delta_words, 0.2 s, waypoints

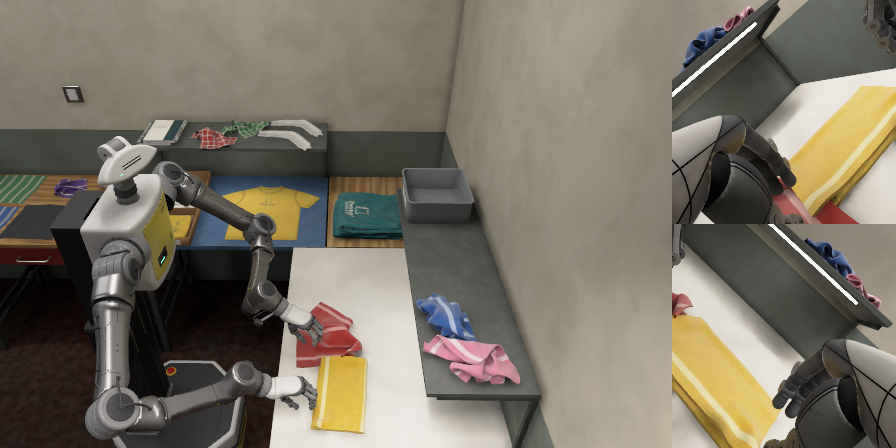R -99 1374 915, 34 94 -3, 93 -33 18, 30, tips 15 28 135, 25 74 135, 6 74 136, -11 74 131. L -90 1383 1158, 28 96 -3, -90 28 33, 26, tips 15 -29 134, 25 -71 135, 7 -72 135, -11 -72 131. Base. Camera 1485, 0 61 80, 100 0 0

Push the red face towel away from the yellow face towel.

R right 0 tipaway 0 close 1t500500500i500501500m500500500 L left 16 down 25 away 4 cw 1 tipleft 7 open 1t500500500r500500500 B500500500
